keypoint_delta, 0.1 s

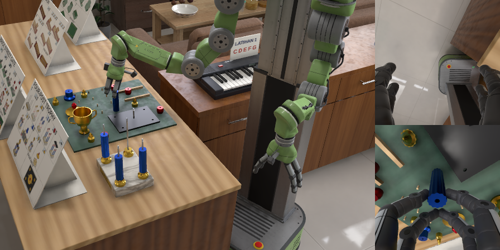R -289 1093 1776, -22 97 3, -11 0 -99, 21, tips 18 -18 146, 18 18 146, -18 7 146, -18 -3 146. L 346 1048 1196, 0 100 0, -78 0 63, 126, tips 18 74 147, 18 -74 147, -18 -74 147, -18 74 147. Base. Camera 1956, 2 58 82, 100 -4 0

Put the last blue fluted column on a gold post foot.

R500500500498500485502499515t500512495i500482493m500482491r500520489 L500500500500500500500500500 B500500500
